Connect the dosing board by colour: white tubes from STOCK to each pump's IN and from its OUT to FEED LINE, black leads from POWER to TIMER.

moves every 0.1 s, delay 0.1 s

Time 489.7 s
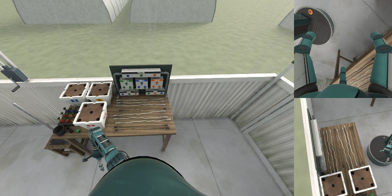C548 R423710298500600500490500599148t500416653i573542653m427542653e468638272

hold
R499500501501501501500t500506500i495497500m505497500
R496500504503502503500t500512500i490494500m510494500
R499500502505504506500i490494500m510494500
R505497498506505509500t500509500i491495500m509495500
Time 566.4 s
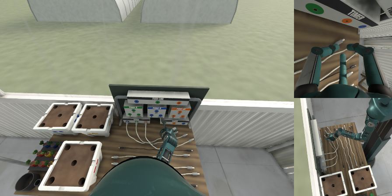C548 R551696336557571541579465450024t500479653i518510652m483510653e500649246

R499519502500504499500
R500513501
R500507501
hold
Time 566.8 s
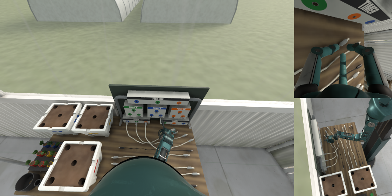C548 R551704337561570536575464444024t500479653i518510652m483510653e501649247

hold
hold
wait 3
R507502503t500501500
R513503507
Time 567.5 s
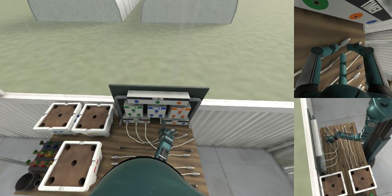C548 R551705337561570537575465444024t500479653i518510652m483510653e501649247

R515503509
R513504508
R509508505
R505511502
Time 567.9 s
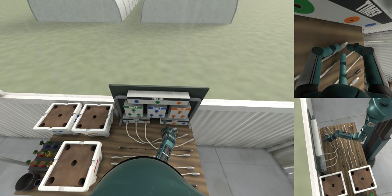C548 R557706341561571536575465444024t500480653i518510652m483510653e504649252

R501510501
R500507500
R500505500
Rt500498500
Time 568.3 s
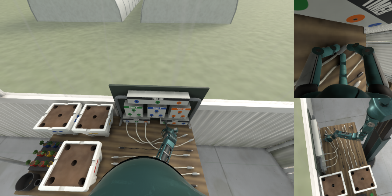C548 R558710342561570537575465444023t500482652i518510652m483510653e505649254

hold
Rt500497501
Rt500497501
Rt500518497m516491495
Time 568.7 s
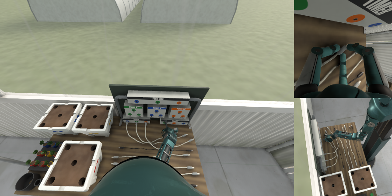C548 R558710342561570537575465444023t500482652i518510652m483510652e505649255

Rt500523494m520489491
Rt500520494
Rt500515494
hold
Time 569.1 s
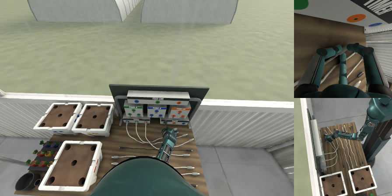C548 R558710342561570537575464444016t500488653i518510652m485508653e505649255

Rm518490490
Rm518490490
Rm519490490
Rm519490490
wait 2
R499496499500499501500
